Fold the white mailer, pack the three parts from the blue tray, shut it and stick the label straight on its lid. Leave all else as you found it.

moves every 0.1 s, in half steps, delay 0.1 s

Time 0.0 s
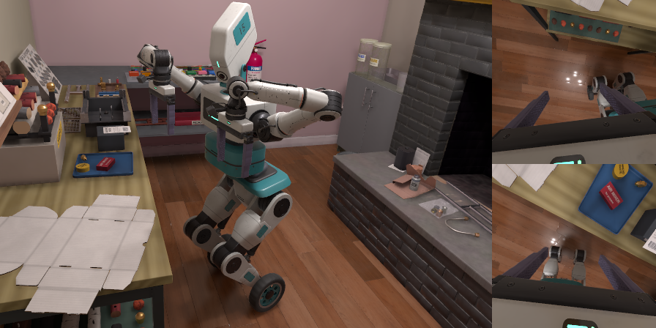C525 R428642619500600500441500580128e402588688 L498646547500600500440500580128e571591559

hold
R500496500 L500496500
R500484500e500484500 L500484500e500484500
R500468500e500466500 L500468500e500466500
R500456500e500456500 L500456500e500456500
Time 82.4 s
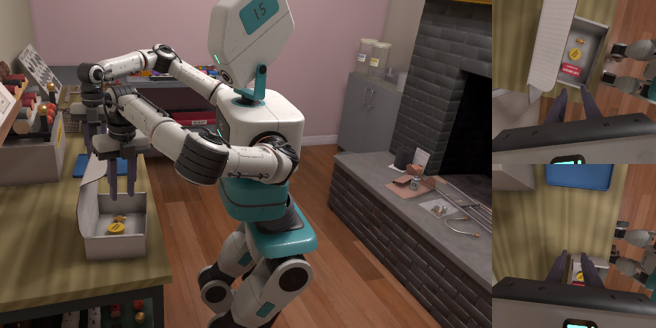C525 R388644547502599490598500519035e429575616 L428638476493600505582503556034e483580422

L491514396501540499500
L462518405501540499500
L433518430501536499500
L417516458501528499500e445504529
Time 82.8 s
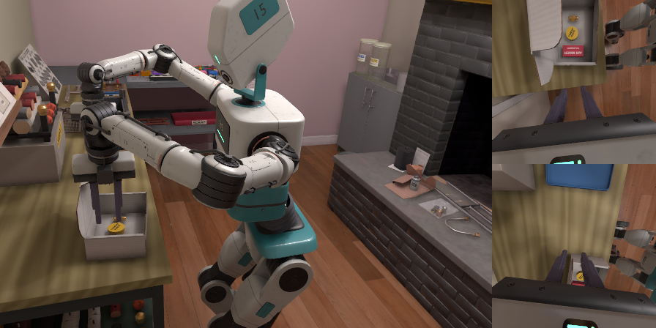C525 R388643547502599490598500519035e429575616 L421642453497599510596500527034e490589415

L423512485500516500500
L441506501
L463502505
L480500504
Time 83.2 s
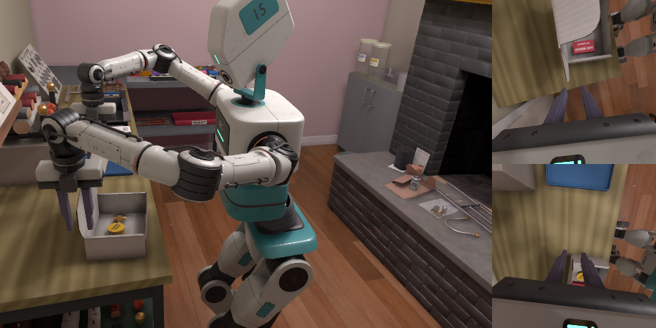C525 R388644547502599490598500519035e429575616 L409644451499599511598499520034e481589420

hold
hold
hold
R503500484496500499475 L493500517504502501475
R507500468493502499500 L486500533507502501500
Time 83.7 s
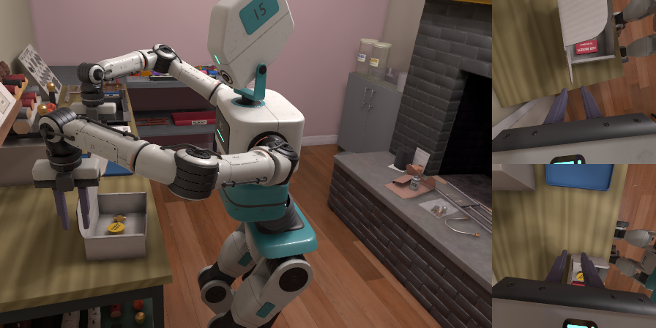C525 R388644547502599490598500519035e429575616 L407644452498599511598500520034e479589422

R508502464 L488502538504502501500
R507502468497502500500 L492502533501498501500
R510502480497514500500 L501502523501486501500
R515502492496530499500 L509502514504472501500e519494487
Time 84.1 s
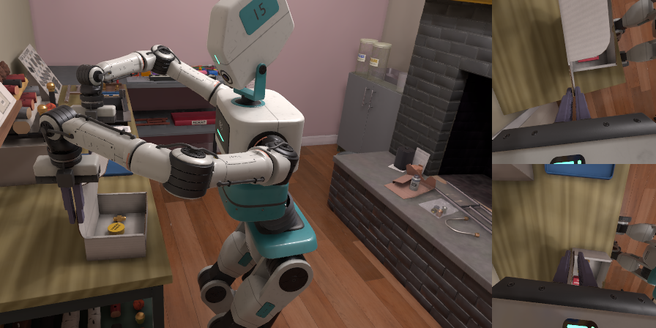C525 R390644540502599487598500518009e428575613 L405644459497599513598500519008e476589424

R521500497493552499500e517478526 L518500510506448502500
R527500497492572501500 L523500513507426504500
R534500492490584502500 L528500520510416506500
R538500488489590504500 L530500526509410508500
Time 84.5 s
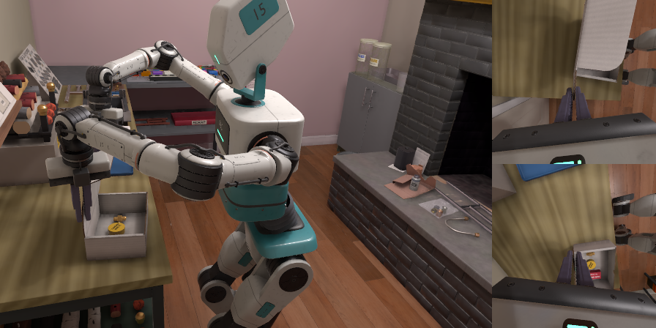C525 R394644539496598482598500481010e431571617 L408644461490598514584501554009e482588419

R537500479488592505500e535446491 L526500534509408508500e533484487
R534500474488592505497e535438467 L519500538510408509500e521478497
R528500469486592504503e535442451 L512500540513408509500e507480504
R523500465483592501500e536446438 L505500542516410509500e494480510
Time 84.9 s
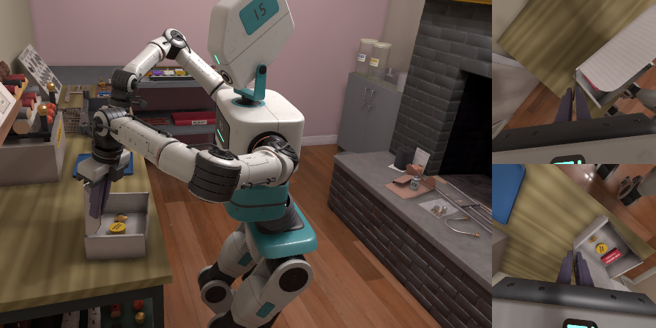C525 R402644535480596482563499423010e439560616 L414645468474596508531500595009e490585416

R516500461483588501500 L500500543517414507500e479478521
R509500460486580501503 L495500539514420505500e468474530
R505500464489562498500 L493500532511438502500e467478532
R503500473494536498500 L494500524507464501500
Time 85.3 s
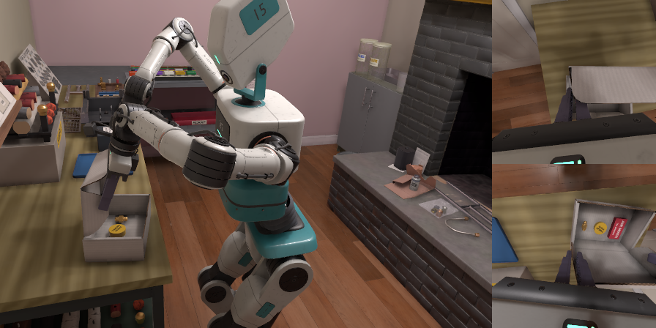C525 R406644526468594490498489401013e447549597 L414644477466594497462489592009e484579422

R503502500503480500500 L503502503500522497500
R500500527511426502500 L513502477491576495500
R494500543516404500500 L513502461487596494500
R490500547518404497500 L507500456485598490500e531526471
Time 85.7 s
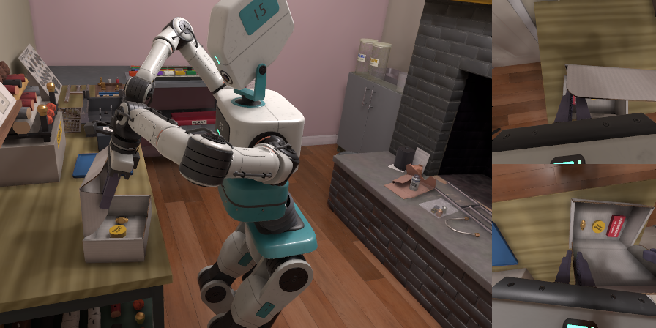C525 R406644528471594485525493403013e443553608 L416645475468595502487493599008e489583417

R492500536514428496500 L505500461488574492500e519514485
R495500517507466498500 L503500481496534496500
R499500504503492500497
R500500500
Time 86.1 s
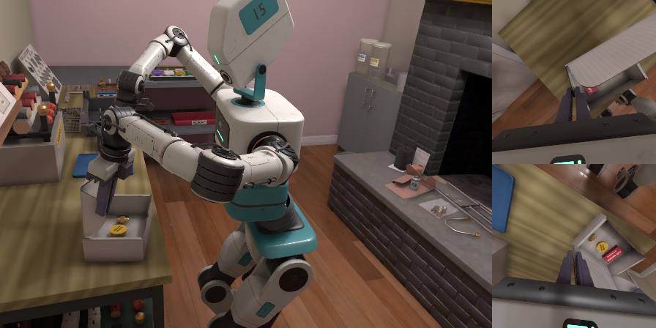C525 R405644534479596482562499422010e439559616 L417645469474596509529499596008e491585415

R500502500500502500506
hold
hold
R500500500500500500516 L498500496500512500500
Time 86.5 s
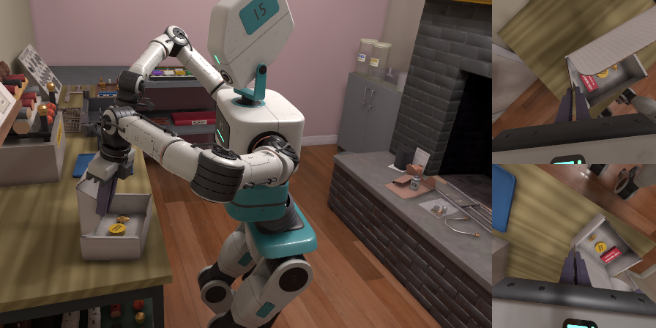C525 R405644534479596482562499422004e440559615 L417645469475596509529499596008e491585415

R500500500500498500500 L498500490497526500500
R503500497503492497500 L498500485497536497500
R508500499505484497500 L496500480497542497500
R521500516505476497500 L496500478497540497500
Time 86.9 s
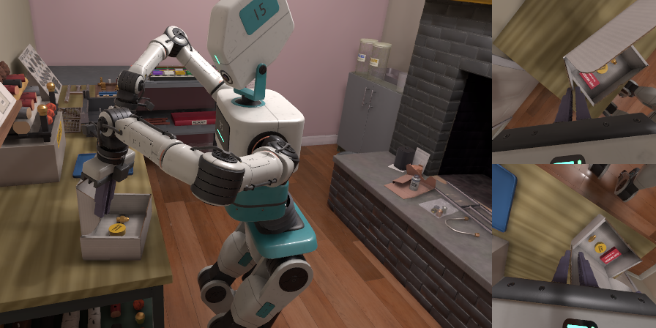C525 R405644534480597483564499423020e439559615 L416645468477597512545500589008e491587414

R533500535503470497536 L503500479497534497540
R534500546503464497500 L517498472496536496540
R521498548504456498500 L520498462496542496540
R470490540510436504500e479558542 L477490450490562502540e485498508
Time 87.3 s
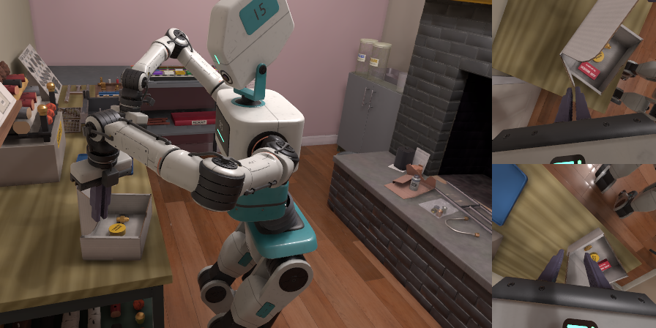C525 R411644540486597482580500439056e440562623 L417644462484597515569500572016e492589413

R419480535513418509500e456584520 L429482448485582508500e448488532
R408482517518420513500e458558484 L413480471479582511500
R426484490518434519500 L425482500477568517500
R459488471512460516500 L454486516482540514500
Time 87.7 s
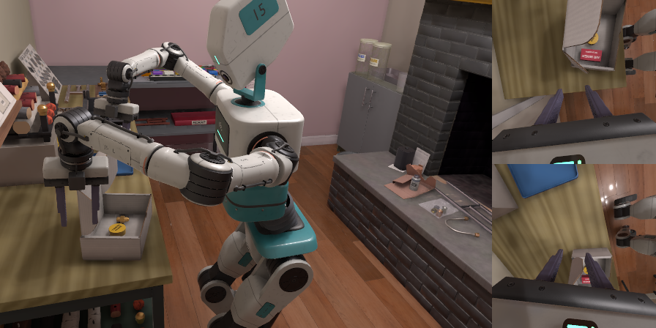C525 R398641548490598485599508490056e433575628 L406641453488598514596508526056e484588418

R481496473506486508500 L477496520
R493500483 L488500516499502501500
R499500492 L495500509
hold
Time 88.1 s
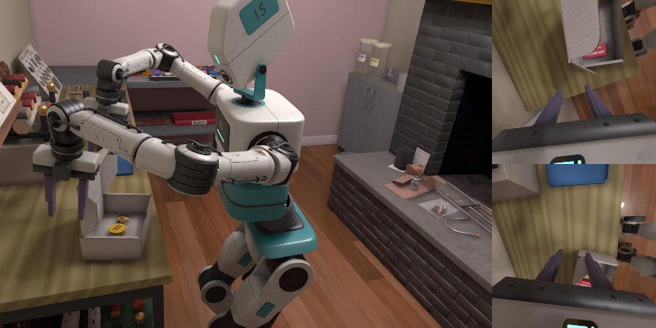C525 R392640543486598489598515508056e431575620 L400640457484598509599515508056e479587423

hold
hold
R509502492500496500500 L505502512500506500500
R520502483501490496500 L512502526500514497500
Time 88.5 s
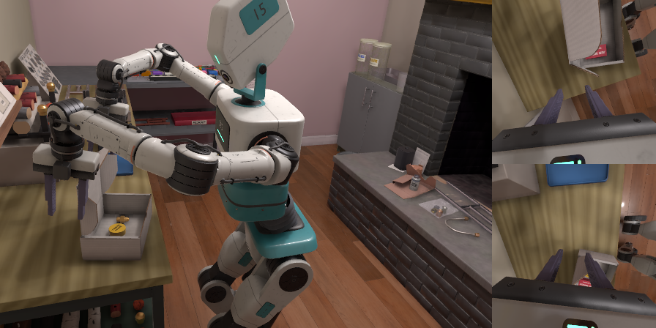C525 R393640542485598489598516508056e431574620 L400640457484598509599515507056e479587423

R527504473502486494500 L518504534498518493500
R529504464502484491500 L521506540498518490500
R529504459502482491500 L520504544498518490500
R521504458502482491500 L514504544499518492500
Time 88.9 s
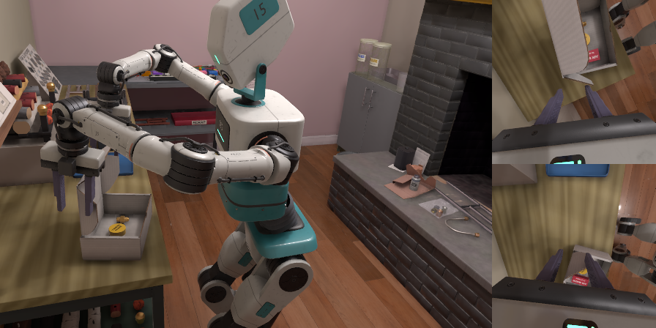C525 R398640537491599489598511518056e429575615 L403640464489599510599511496056e476587424

R515502462501486493500 L508502542501514493500
R511502467498490496500 L505502534501510496500
R514506481499496504500 L510504522499504504500
R521512492498500514500 L518512510498500514500e528498474
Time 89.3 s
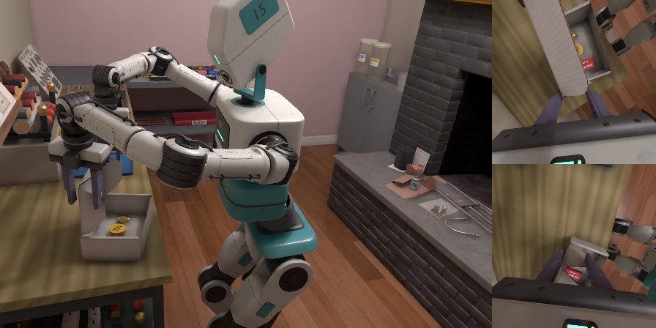C525 R401641529497599489596506529056e427576607 L405641473496599510599506485056e472586428

R525520498497500521500 L527520503500500521500e547502459
R530528502497500524500e514480518 L531526504500500524500
R530534502497500527500 L531534504499500526500
R530538502497500527500 L530540502497500527500
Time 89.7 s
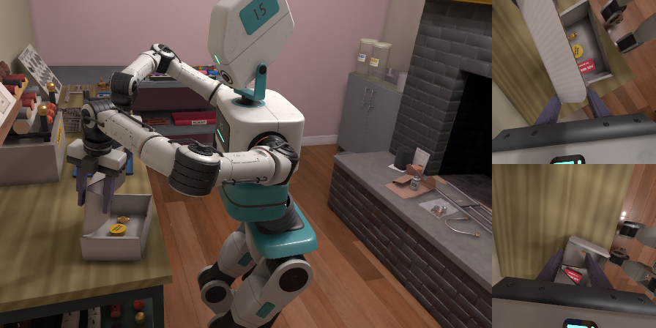C525 R407645528483598488594520529056e429573610 L411645474481598509597520484056e481587421

R526544501497500524500 L526544501497500524500
R520544502498500520500 L520544502500500518500
R514540502499500510500 L514542502501502511500
R511538502 L513538501500502503500
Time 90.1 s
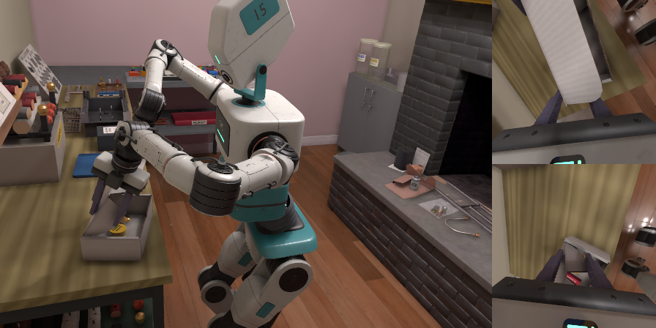C525 R413654528462592487587540529056e430570609 L417655475461592508591540484056e492594412

R509534505505494488500 L510534498498508487500
R507530507507486474500 L508532494497514470500
R506528508508484461500 L509528492499514459500
R510524506509486454500 L511526494500512455500
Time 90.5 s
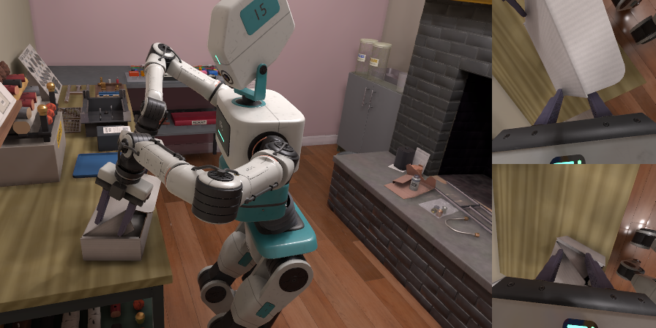C525 R415660529471595487588532534056e428574609 L419660474469595509592532479056e490595413

R510522504506492457500 L511522496502508456500e445496535
R503516505502498464500 L510514498502502464510
R477498520499504480500 L508480485503496484500
R445482532494510495500 L505442473503490503500
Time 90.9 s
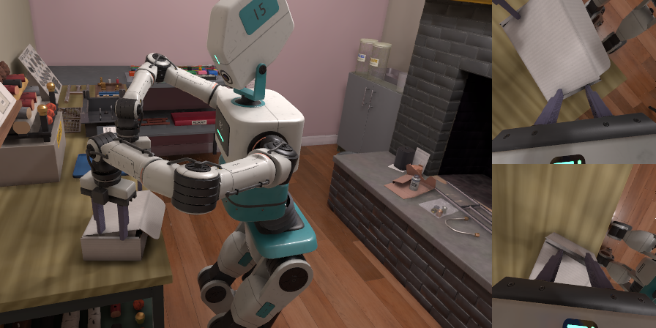C525 R417664530502599489591503541056e425583611 L421664473500599511596503473056e480595419

R411480523490514502500e505504528 L503404473504486511500
R384488501489516504500 L503386487507484514500
R376498481487518502500 L505384507505484515500e535454494
R386506463487518502500 L510396531505484515500
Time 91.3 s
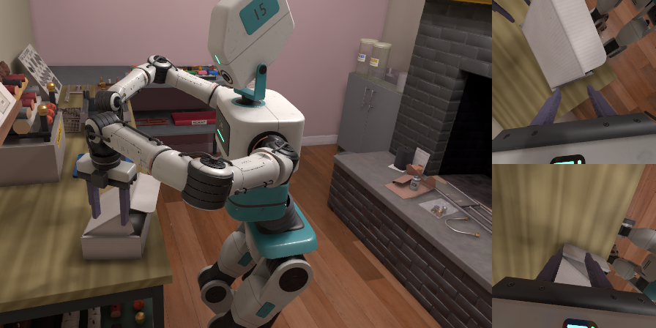C525 R399661534502598482595504532056e425585616 L422646469493599515598510482066e487590416

R421516430486518504500 L517436571507484514500
R460528395486518504500 L521482604507482514500
R487532382488516505500 L523508613507484514500e480478520
R500530385488516505500 L522514608507486514500e476476524
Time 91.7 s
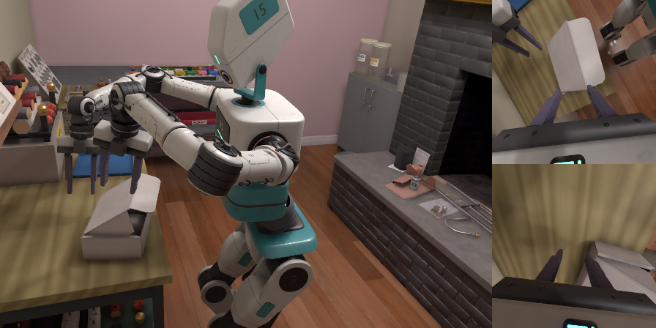C525 R381665520499596473598507518056e421592602 L425632483479596517598522496066e489582417

R504524408488514505500 L518514588506488511500e476480524
R504518435492510503500 L514512563506492508500
R503510460496506502500 L508508536504496504500
R503504479 L501502517
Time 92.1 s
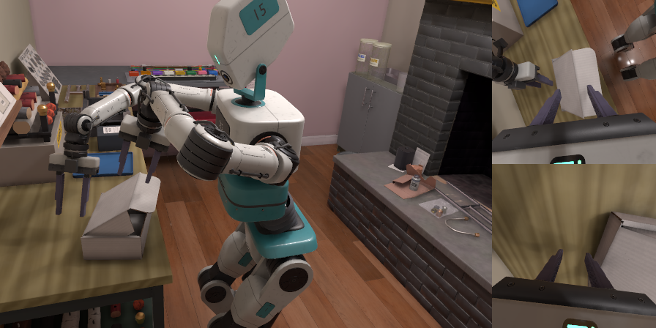C525 R381670501493594466599510508056e421597589 L430634502469593518595530506066e484577423

R499502492
hold
L500500500500500500500
hold
